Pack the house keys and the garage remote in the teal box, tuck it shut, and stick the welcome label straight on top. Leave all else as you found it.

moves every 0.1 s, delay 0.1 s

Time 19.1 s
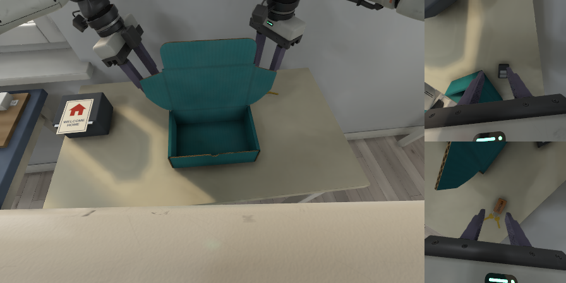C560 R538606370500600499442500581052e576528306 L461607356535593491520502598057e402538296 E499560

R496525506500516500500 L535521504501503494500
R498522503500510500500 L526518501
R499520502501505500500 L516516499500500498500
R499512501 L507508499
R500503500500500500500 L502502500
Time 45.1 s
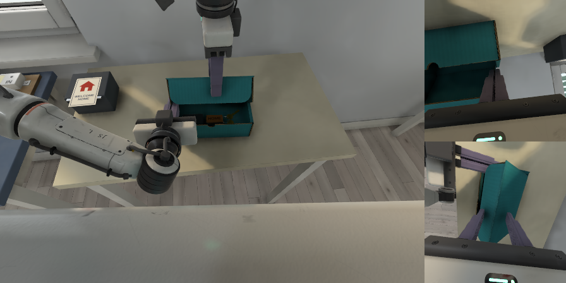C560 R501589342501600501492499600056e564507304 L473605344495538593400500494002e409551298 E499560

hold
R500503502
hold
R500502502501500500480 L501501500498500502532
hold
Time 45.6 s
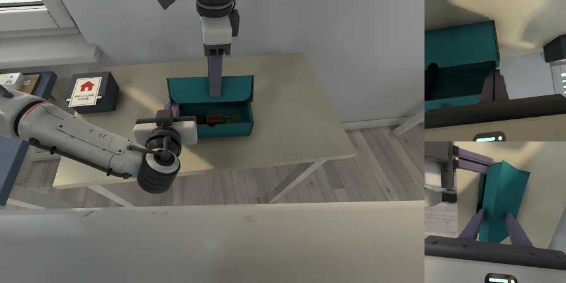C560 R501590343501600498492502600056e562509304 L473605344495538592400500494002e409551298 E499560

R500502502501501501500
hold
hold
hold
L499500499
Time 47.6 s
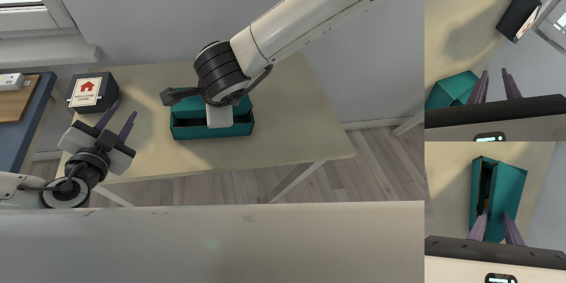C560 R501604336498585552493448585037e562498300 L440602334503530595430433524034e374545270 E499560

L471504506501508516500e480494456
L471504505501508516500e485495458
L471504506502508516500e488494462
L472505506502509516500e492493468
L472505507502509517500e494492473
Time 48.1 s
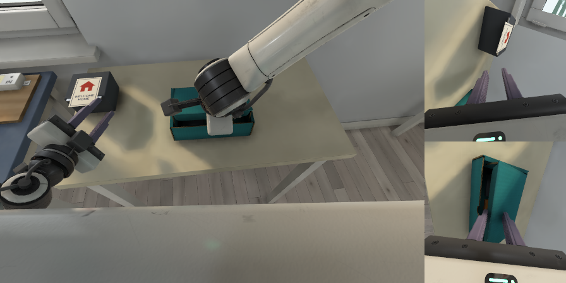C560 R501605336497584555493445583037e560499300 L424604337509529595458414530034e364542247 E499560

L472505508502508517500
L473506509501508516500
L475505510501507514500
L478505511502506512500
L483504513501504508500
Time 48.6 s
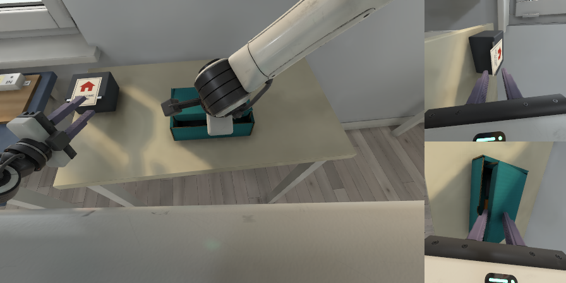C560 R501605336497584555493445583037e560499300 L410607342515530594490405531034e362538236 E499560

L488503513500502504500
L494501509500500501500
L498500503
hold
hold
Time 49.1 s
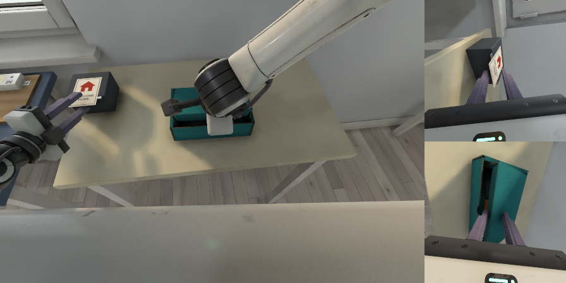C560 R501605336497584555493445583037e560499300 L405608347516530594497405531034e362538237 E499560

R500502500499500500519 L500500500500500500466
hold
hold
hold
R501501500500500500500
hold
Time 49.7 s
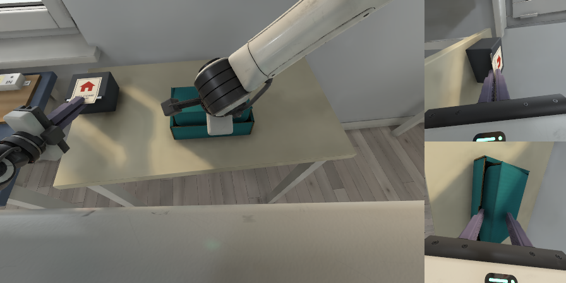C560 R501605336497584554493446584056e560500301 L405607347516529594497405530000e362538237 E499560

R501502501498500500500
R501502500495500499500
R501503499492501499500
R501503498488501500500
R500503497485500500497 L500498499
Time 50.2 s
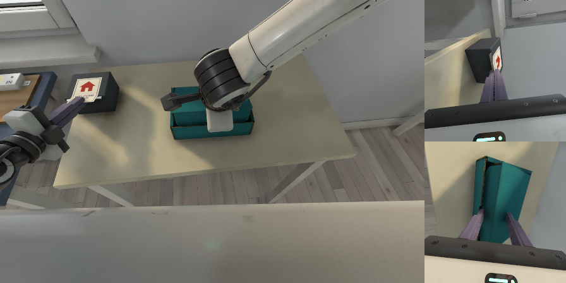C560 R501606335498587548493452587057e561500301 L405608347516529594497405530000e362538237 E499560

R500503496483500499500 L500488499
R500503496482500499500 L501474498
R500503497483500500500 L504462496
R500504497483500499500 L515463497
R500505498483500499500 L533476496501501500500
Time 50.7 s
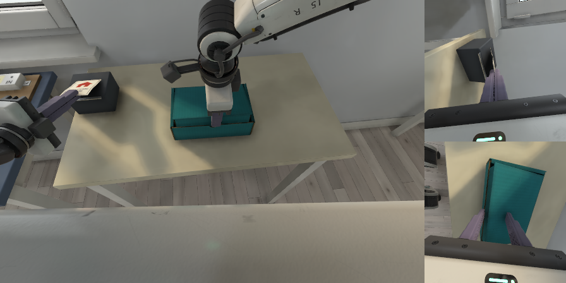C560 R501607333499598520493480598054e566505303 L406597346516530594497405531000e361536229 E499560

R499506499483500499500 L545489496
R500506500484500499500 L550497496
R500505500486500499500 L550501495501500500500
R500504500490500499503 L550503495501501500500e509510548
R499500503496500500503 L551502495501501500500e514511553
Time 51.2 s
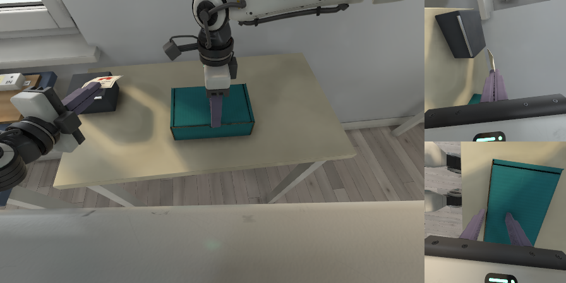C560 R501609332501599489493511599054e563517306 L429591343516529594497405530000e362539241 E499560

R497493510502500500503 L551500496501501500500
R495485521508500501503 L551502495
R493476529512500501500 L550502495501500500500
R494469531511500501500e494480495 L551501495e538523551
R495466528507500501500 L551501495501501500500e544522546
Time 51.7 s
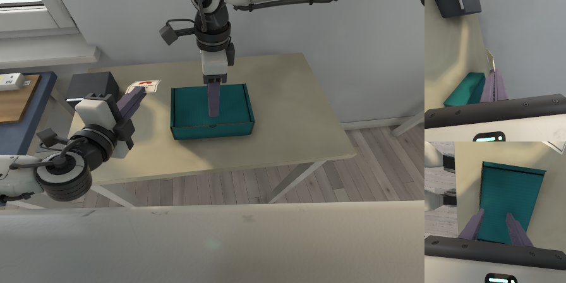C560 R499603341500600496493504600057e561515306 L457592340517527595497404528000e375548270 E499560

R497469521504500500500 L551501496e546523539
R499476513 L550502496501501500500e549523533
R499485507 L549501495e550521527
R499494503 L547501495501501500500e549518521
L540501496e542514515
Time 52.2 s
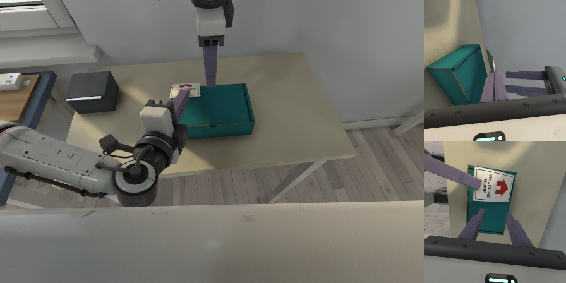C560 R498588350500600503493497600057e557508304 L485592337518526595498404527000e401560290 E499560

L530501497
L518500498
R500500500 L507500499
hold
L500500500
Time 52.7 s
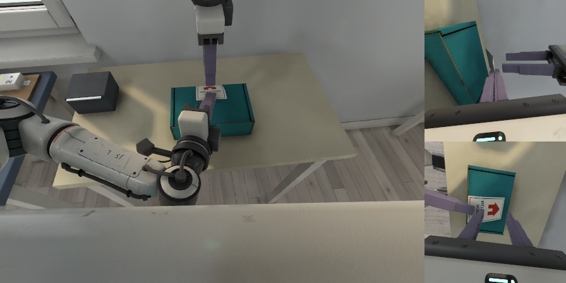C560 R498588351500600503493497600057e557508304 L499592336519525595498403526000e415565295 E499560

hold
R500505500500500500460 L500504499
R500513501500500500460 L500512499
R500521501500500500460 L500520498
R500525502 L501523497
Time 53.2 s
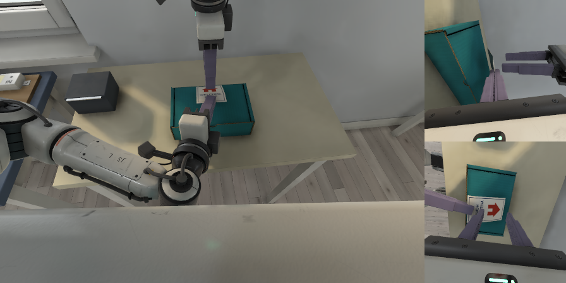C560 R498592351500600503493497600057e557510304 L499596335519525595498403526000e415567294 E499560

R500527502500500500460 L501523497e504508496
R500527501 L500520498
R500525501 L500514499
R500521501 L500506499
R500517501
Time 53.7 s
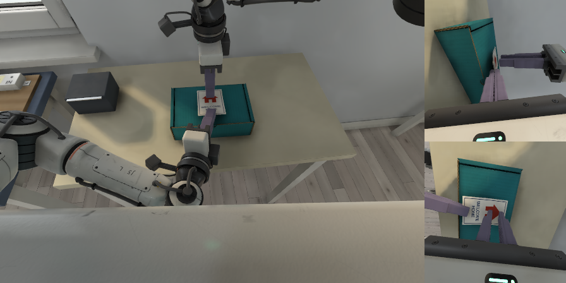C560 R498607352500600503493497600014e556517306 L499606334519525595498403526000e417572292 E499560

R500515500
R500510500
R500509500
hold
hold
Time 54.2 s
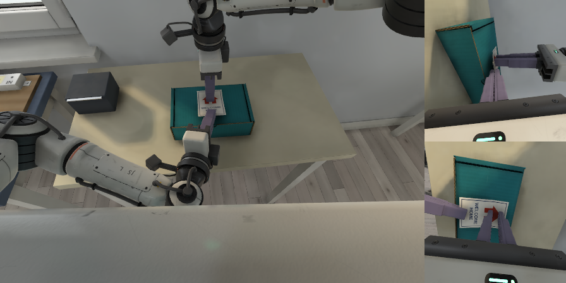C560 R498610352500600503493498600015e555520307 L499607334519526595498404527000e416572292 E499560

L500501501500500500500
hold
hold
L500499501
L500501501500500500500
hold
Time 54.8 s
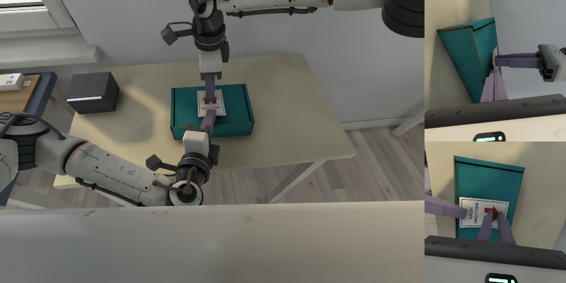C560 R498610352500600502493498600014e555521307 L499607334519526595498404527000e416572292 E499560

L500500501
hold
hold
L500500501500500500512
hold
hold
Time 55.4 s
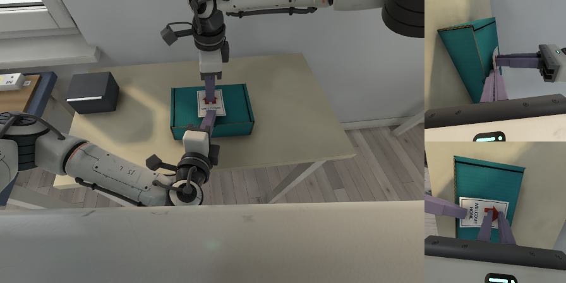C560 R498610352500600502493498600014e555521307 L499607334519527594498404528000e416572292 E499560

hold
hold
hold
L495500497501500500500
L487496492
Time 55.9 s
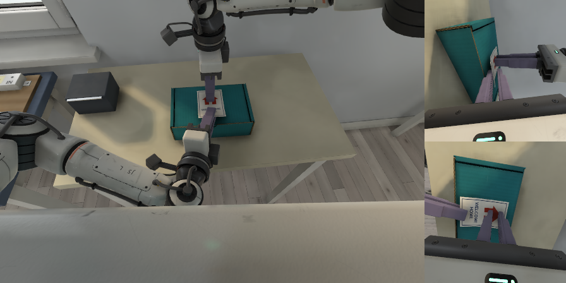C560 R498610352500600503493497600014e555521307 L499607335519526595498404527012e416572292 E499560

R500504501 L476493488501500500500
R500498501 L464491487e467488492
R501493495 L455487492e458480488
R502489483 L452484500e451472483
R502492474 L452483506e450468478
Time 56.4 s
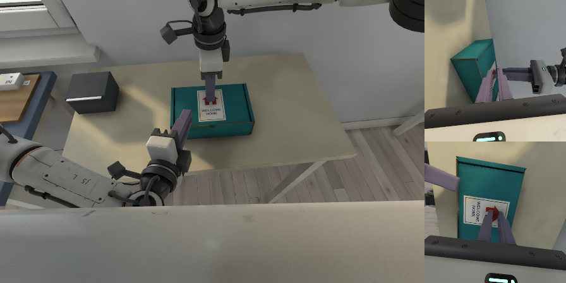C560 R498608350500600503493497600014e556519306 L481601329519525595498403526012e402567288 E499560

R503499470 L453484508e452466472
R502505475 L460486507
R501508487 L471489505
R500511495 L483494504
R500512499 L493498502
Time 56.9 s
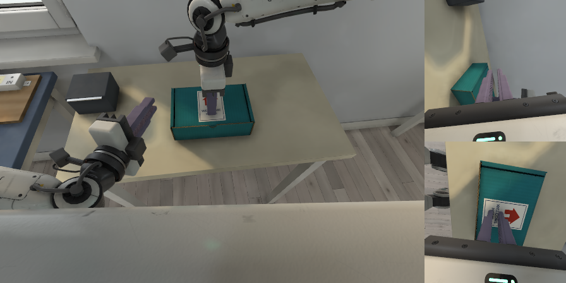C560 R499610338500600503493497600014e562514306 L460594332519525595498403526012e378551274 E499560

R500509500
hold
hold
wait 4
L499501502
hold
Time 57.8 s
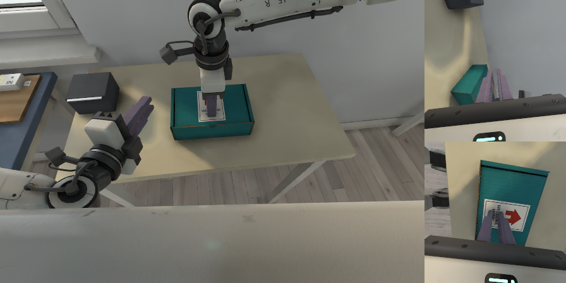C560 R499611338500600503493497600014e561515306 L459594333519525595498403526012e376550272 E499560

hold
hold
R501497500500500500540 L500501501500500500540
R504486500500500500540 L500501501500500500540
R514473499500500500540 L500500500500500500540
R528468497500500500540 L501499499500500500540
